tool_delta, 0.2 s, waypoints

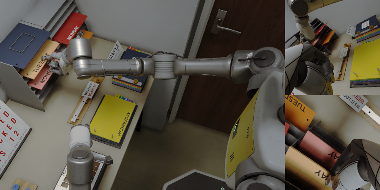R -328 901 778, -93 20 31, 19 98 -6, 0, tips 18 44 134, 18 57 135, 7 48 68, -11 45 61. L -135 968 458, -5 96 26, 20 27 -94, 0, tips 25 -68 94, 24 -58 110, 6 -43 69, -11 -41 63. Base. Camera 1128, 6 82 57, 100 -8 0

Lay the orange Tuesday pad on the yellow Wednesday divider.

R500503480504500500500t505541476i509460473m500500499r500501500 L500500500t499502509i499508466m500500500r500500500 B500500500
